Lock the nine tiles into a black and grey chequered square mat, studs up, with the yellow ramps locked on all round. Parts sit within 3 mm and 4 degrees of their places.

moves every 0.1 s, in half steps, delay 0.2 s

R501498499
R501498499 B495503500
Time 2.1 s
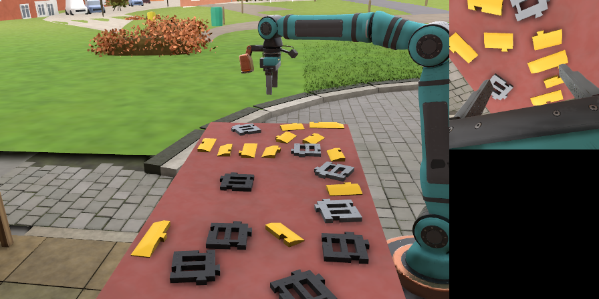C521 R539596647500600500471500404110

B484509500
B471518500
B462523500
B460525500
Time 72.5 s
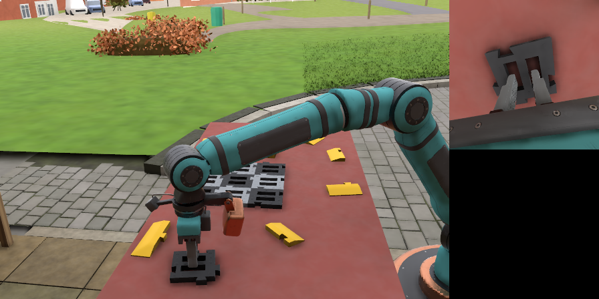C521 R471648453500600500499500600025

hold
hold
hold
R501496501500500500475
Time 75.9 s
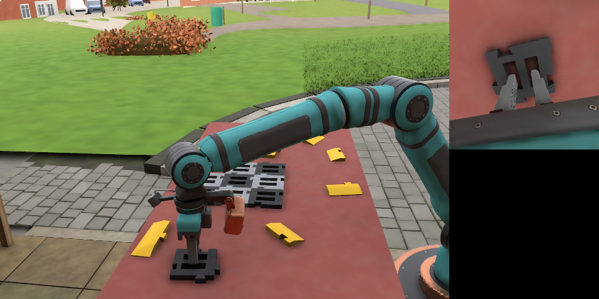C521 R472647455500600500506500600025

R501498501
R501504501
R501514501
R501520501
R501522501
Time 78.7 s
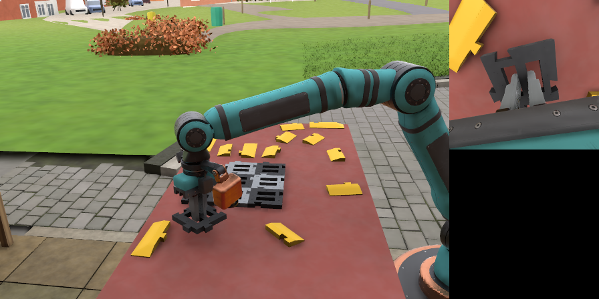C521 R474639490500600500578500563013

R512494666500614500500
R514498664501614499500
R514500664503614500500
R512502663501614501500
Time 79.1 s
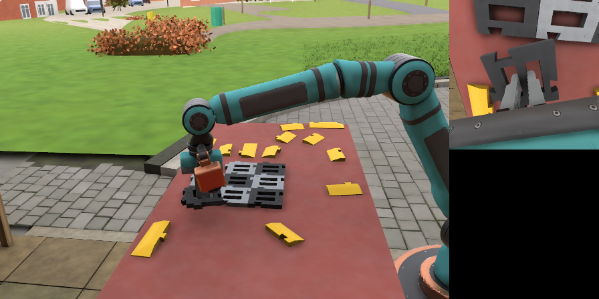C521 R476638516500600499600500505013

R511506664501614501500
R511510664501614501500
R512512666500614500500
R514516664501612499500
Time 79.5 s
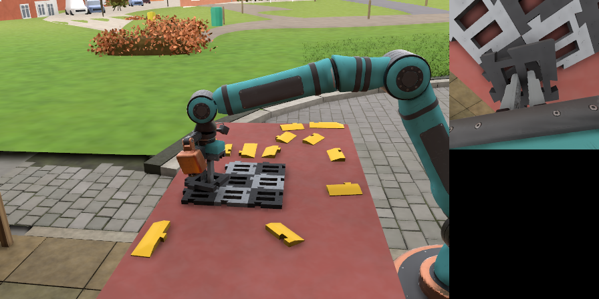C521 R478639545500600500578500438013

R512518663501612499500
R512522652503604500500
R510524635503594500500
R508524606501572501500
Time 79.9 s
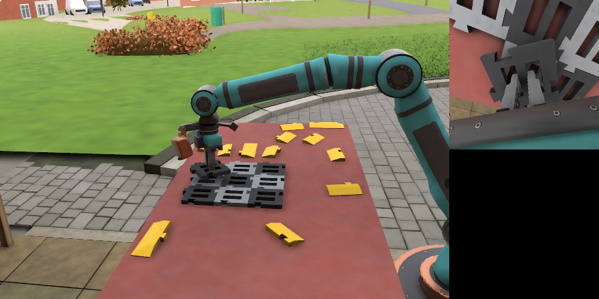C521 R479642571501600499527499404013

R506522575501552501500
R503514544501530501500
R504506521
hold
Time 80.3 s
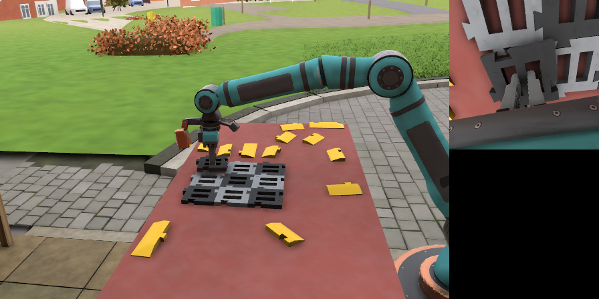C521 R481646588500600500487500401013

hold
hold
hold
hold
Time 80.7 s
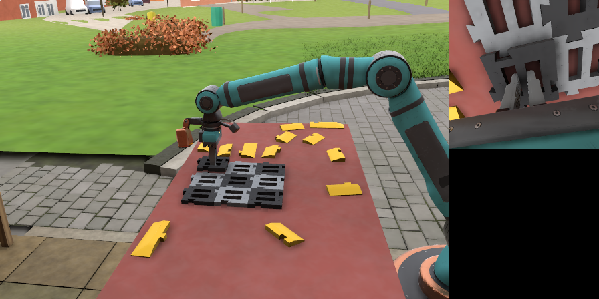C521 R481647590500600500483500401013

hold
R500496497
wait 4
R500496500504502502500
R500496500507502504500
R500500500
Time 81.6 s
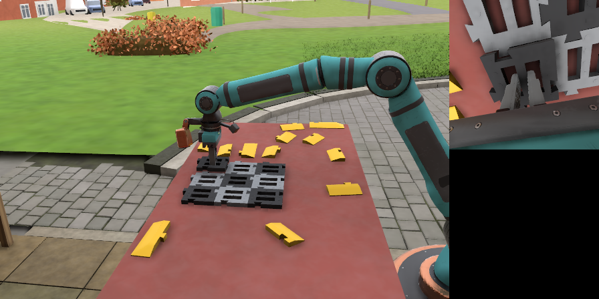C521 R481647590500600500483500401013

R501504501
R503506497
R504506496
R504508496496502498500
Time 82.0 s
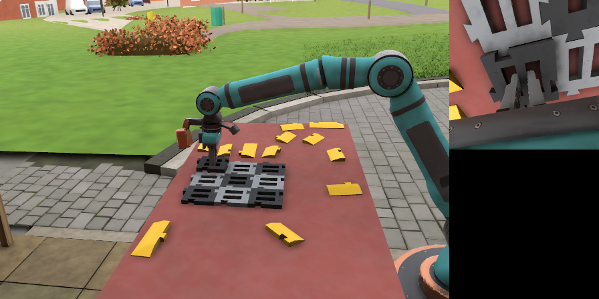C521 R480648590498600503482503402013

R501514499494502497500
R500520500493500496500
R501522501
R501512501499500499500
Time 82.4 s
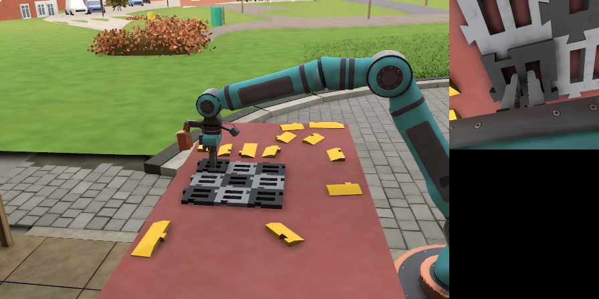C521 R481650589499600501482501402013

R501502501
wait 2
R501498499
R501498499500500500512
hold
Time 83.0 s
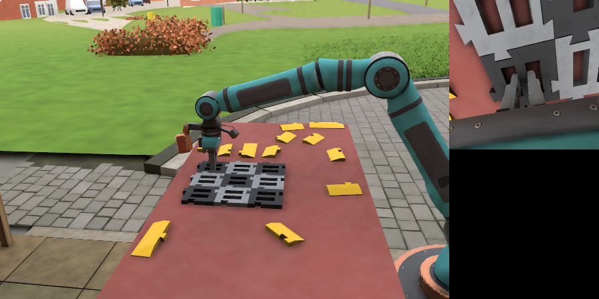C521 R481652590500600500482500402013

hold
hold
R503492500
R503468500
R504444504500500500521
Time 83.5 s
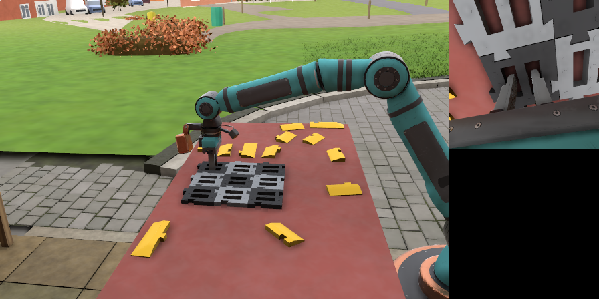C521 R481652590500600500482500402025

R508436523
R516444548500498500535
R527456583500496500500
R536468612500494500522
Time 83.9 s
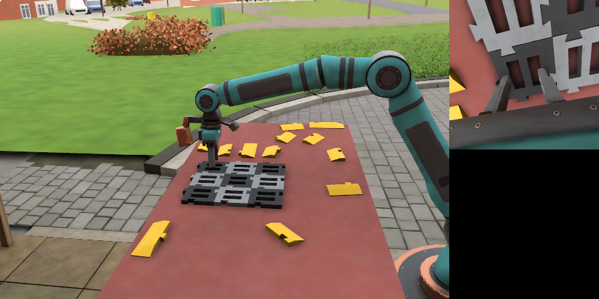C521 R482644593500600500482500402067

R544482638500494500500
R548498651500494500522
R545514648500494500500
R541528632
